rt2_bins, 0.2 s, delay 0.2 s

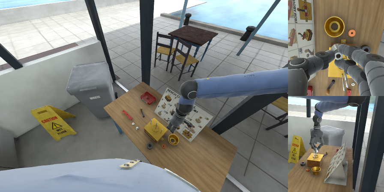R 474 -95 245, 0 1 -100, -88 48 0, 0, tips 0 -12 176, 15 13 178, -15 8 177. Camera 131 16 947, 61 19 -77, 29 -96 0

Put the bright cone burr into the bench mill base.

0 134 158 133 128 128 128 255 128 128 128 128 128 128 128 128 128
